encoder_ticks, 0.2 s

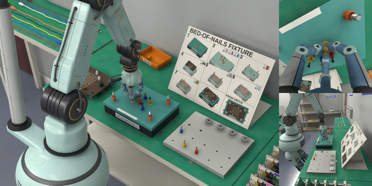R joints -5 20 131 -1 22 -30, 346 36 885, 1 1 -100, 80 59 1, 7, tips 0 -11 146, 11 6 146, -10 6 146. Torso joints 281. Base. Camera -673 -949 2081, 56 52 -64, 65 -76 -5
1986,2273,3535,2039,2293,1703,7,0,-11,146,11,6,146,-10,6,146,281,0,0,2048

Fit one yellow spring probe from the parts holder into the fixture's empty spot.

1986,2275,3535,2039,2292,1703,0,0,-4,143,3,2,141,-2,0,142,281,0,0,2048
